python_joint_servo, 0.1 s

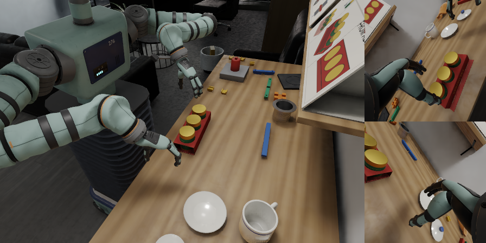R joints 64 82 -57 131 77 -69 73, 461 -215 131, 0 0 -100, 94 34 0, 72, tips 12 -3 104, 18 81 105, 3 81 105. L joints 76 54 -57 140 89 -113 114, 400 78 167, 1 0 -100, -95 32 -1, 72, tips 12 3 104, 18 -81 105, 3 -81 105. Torso joints 212. Base. Camera 713 -519 606, -38 65 -66, 88 46 -5
right.servo_j([1.115, 1.440, -0.992, 2.292, 1.349, -1.212, 1.266])
right.gripper.move(0.072)
right.move_thumb(0.012, -0.003, 0.104)
right.move_index(0.018, 0.081, 0.105)
right.move_middle(0.003, 0.081, 0.105)
left.servo_j([1.328, 0.945, -0.991, 2.445, 1.551, -1.968, 1.995])
left.gripper.move(0.072)
left.move_thumb(0.012, 0.003, 0.104)
left.move_index(0.018, -0.081, 0.105)
left.move_middle(0.003, -0.081, 0.105)
torso.move(0.212)
base.move(0.000, 0.000, 0.000)

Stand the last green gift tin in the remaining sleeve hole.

right.servo_j([1.116, 1.438, -0.993, 2.290, 1.350, -1.213, 1.265])
left.servo_j([1.353, 0.990, -0.970, 2.476, 1.614, -1.967, 2.004])
left.move_thumb(0.013, 0.003, 0.104)
left.move_index(0.018, -0.082, 0.105)
